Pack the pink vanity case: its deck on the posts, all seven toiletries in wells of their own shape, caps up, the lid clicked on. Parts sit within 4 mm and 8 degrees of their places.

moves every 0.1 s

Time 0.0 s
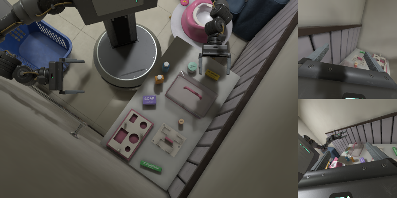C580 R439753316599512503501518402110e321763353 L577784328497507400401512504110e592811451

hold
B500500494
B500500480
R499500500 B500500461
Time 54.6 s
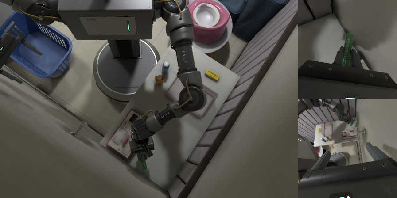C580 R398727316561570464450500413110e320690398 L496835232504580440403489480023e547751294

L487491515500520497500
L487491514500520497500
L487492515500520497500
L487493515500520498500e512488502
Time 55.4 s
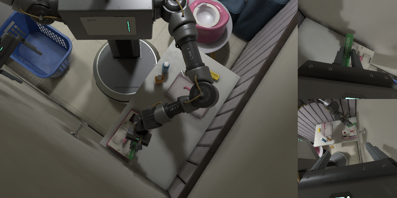C580 R398726316561571464450500413110e320690398 L485829245475580446408497538023e556743296

L488501516499518498500
L489509514500513499500
L493512509500508499500
L496507504
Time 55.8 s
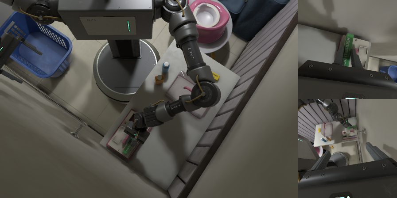C580 R398726316561571464450500413110e320690398 L481831250467581451417500555023e558745297

L499501501
hold
hold
L500505500500501500500
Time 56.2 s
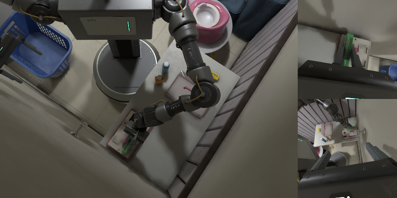C580 R398726316561571464450500413110e320690398 L480832251467581451417500556023e558745297

L500511500499501499500
L500515500
L500515500
L500512500
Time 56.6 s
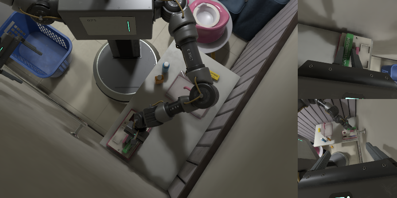C580 R398727316561571464450500413110e320690398 L480837250467581451418501557023e557749297

L500509500
L501506500
L501505500
L500504500
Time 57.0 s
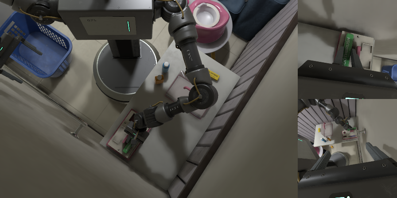C580 R398726316561571464450500413110e320690398 L480840250467581451418501557023e557751297

L500504500
hold
hold
hold
L500501501500500500510
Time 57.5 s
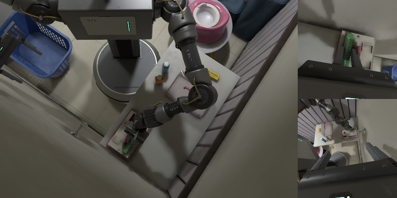C580 R398726316561571464450500413110e320690398 L480840250467581451418501557023e556752297

L500501501500500500505
hold
L500501500
hold
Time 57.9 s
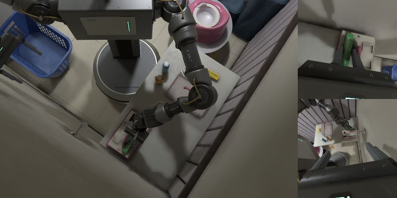C580 R398727316561571464450500413110e320690398 L480841250467581451418501557028e556752297

hold
L501498501
L502488502
L504475504e506480501
L508464507498500501500e514473503
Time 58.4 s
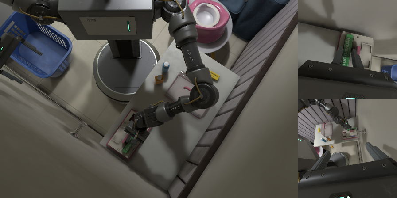C580 R398727316561571464450500413110e320690398 L481838251467581451417501556028e558748297

L512458511496500503500e524473508
L519458513495499505500e534477514
L525460513494499506500e541482519
L527473512494499505500e540492521
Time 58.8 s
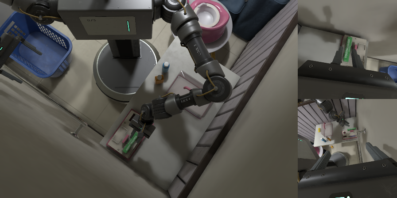C580 R398726316561570464450500413110e320690398 L486822255464576446417501556028e570739302

L523485510495499504500e533501518
L513495506e518502511
L504499502499500501500e507501504
hold
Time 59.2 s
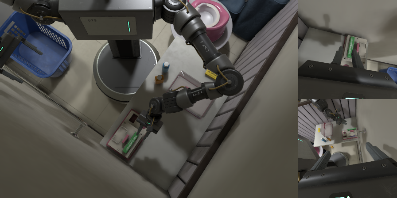C580 R398726316561571464450500413110e320690398 L494816259461571441416500555028e579739307

hold
hold
hold
hold
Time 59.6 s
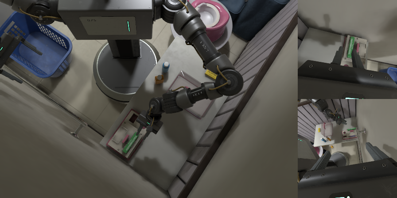C580 R398727316561571464450500413110e320690398 L494816259461571441416500555028e579739307

R500498500
R500496500
R500493500e500494500 Le501500500
R500491500e499490500 Le501499500
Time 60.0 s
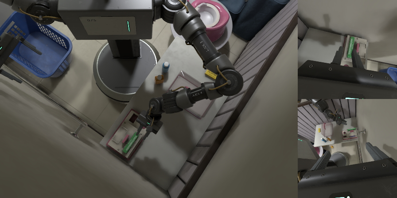C580 R398725316561570464450500413110e320689398 L494816259461571441417500555028e579739307

R500488500e499487500 Le501498500
R500487501e500486500 L501502501e500498500
R500484500e500484500 Le500498500
R500482500e500481500 Le500497500
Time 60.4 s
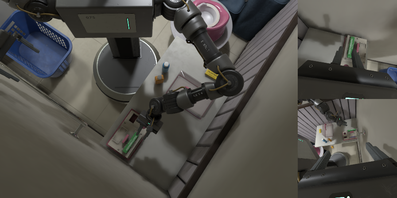C580 R398720316561571464450500413110e320683398 L494816259461571441416500555028e579738307

R500480500e500480500 Le499497500
R501479501e500479500 Le499496500
R501478500e500478500 L500501500e499496501
R500477500e500477500 Le499496501
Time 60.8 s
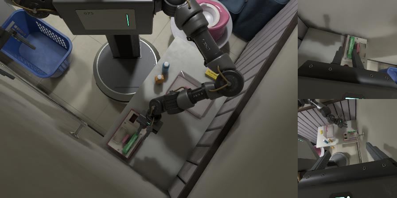C580 R398712316561571464450500413110e320675398 L494816259461571441416500555028e578736307

R500476500e500477500 Le498495501
R500476500e500478500 Le498495501
R500476500e500478500 Le498495502
R500477500e500478500 Le498495502
